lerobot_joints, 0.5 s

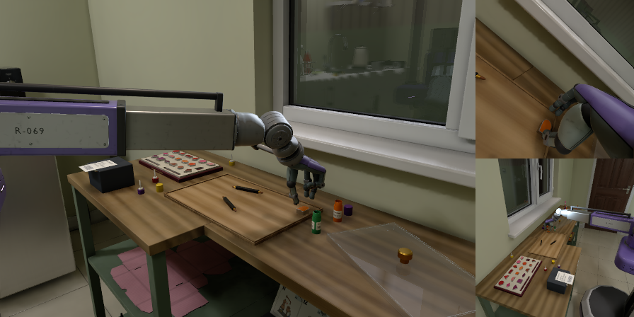R joints 9 84 194 19 -49 -30, 823 -58 52, 3 1 -100, 97 24 3, 36, tips 15 22 122, 24 73 123, 6 73 123, -9 32 78, -18 32 70. Torso joints 584. Base. Camera 307 -787 429, 40 87 -29, 90 -43 -3
{"j1.pos": 8.7, "j2.pos": 83.6, "j3.pos": 193.9, "j4.pos": 18.7, "j5.pos": -48.6, "j6.pos": -30.5, "grip.pos": 38, "thumb_x.pos": 14.9, "thumb_y.pos": 22.0, "thumb_z.pos": 122.2, "index_x.pos": 24.0, "index_y.pos": 72.6, "index_z.pos": 123.5, "middle_x.pos": 6.5, "middle_y.pos": 72.7, "middle_z.pos": 123.0, "ring_x.pos": -8.6, "ring_y.pos": 31.6, "ring_z.pos": 78.4, "little_x.pos": -18.2, "little_y.pos": 32.1, "little_z.pos": 70.3, "t1.pos": 584.5, "forward.pos": 0.0, "left.pos": 0.0, "turn_left.pos": 0.0}

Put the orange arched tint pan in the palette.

{"j1.pos": 9.0, "j2.pos": 83.2, "j3.pos": 195.2, "j4.pos": 18.8, "j5.pos": -48.2, "j6.pos": -31.0, "grip.pos": 39, "thumb_x.pos": 15.0, "thumb_y.pos": 21.4, "thumb_z.pos": 122.1, "index_x.pos": 23.7, "index_y.pos": 73.2, "index_z.pos": 123.5, "middle_x.pos": 6.4, "middle_y.pos": 72.6, "middle_z.pos": 123.1, "ring_x.pos": -8.7, "ring_y.pos": 31.5, "ring_z.pos": 78.0, "little_x.pos": -17.9, "little_y.pos": 32.3, "little_z.pos": 70.9, "t1.pos": 584.5, "forward.pos": 0.0, "left.pos": 0.0, "turn_left.pos": 0.0}
